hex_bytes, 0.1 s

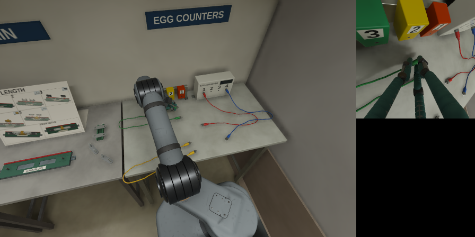R -29 759 715, 45 79 43, 58 -62 53, 18. Base. Camera 809, 0 78 63, 100 0 0

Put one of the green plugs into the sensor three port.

80F8127C686888976DFFF800800800
